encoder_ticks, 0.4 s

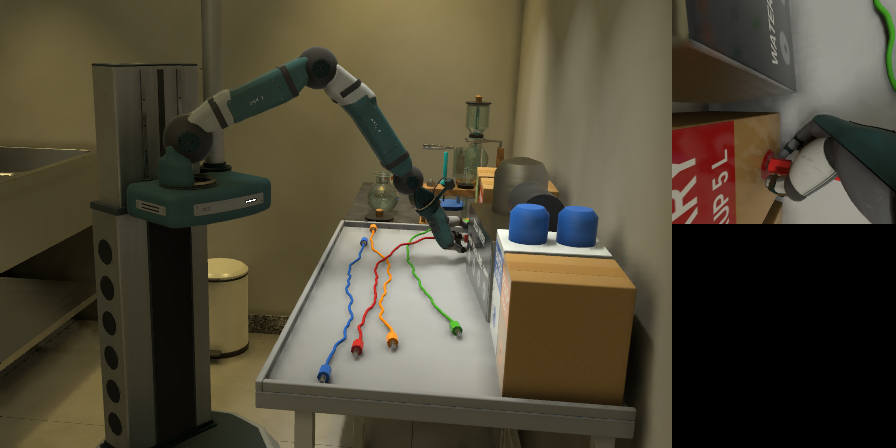R joints -54 55 90 -4 152, 477 573 52, 31 91 -29, 21 -36 -91, 16, tips 15 26 124, 15 69 126, 7 44 68. Torso joints 594. Base. Camera 1433 -1040 540, -64 73 -24, 75 66 2
1437,2673,3073,2001,3772,16,15,26,124,15,69,126,7,44,68,594,0,0,2048

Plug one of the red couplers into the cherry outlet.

1431,2653,3130,1954,3772,16,15,25,124,15,68,126,7,43,74,593,0,0,2048
